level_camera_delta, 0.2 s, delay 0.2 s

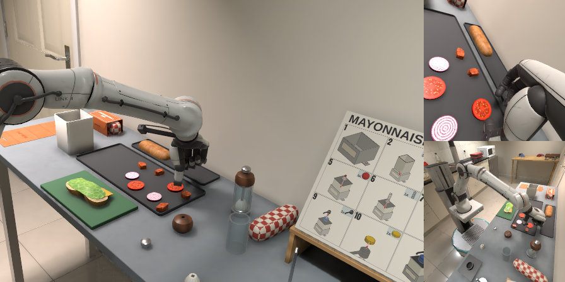R -50 590 1045, 0 100 1, 8 -1 100, 32, tips 22 29 160, 22 104 161, 9 61 105, -14 57 94, -30 55 85. Base. Camera 632, 3 40 92, 100 -8 0

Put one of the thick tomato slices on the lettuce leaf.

R489527502500492500500t500500500m500500500r500500500l500500500 B500500500
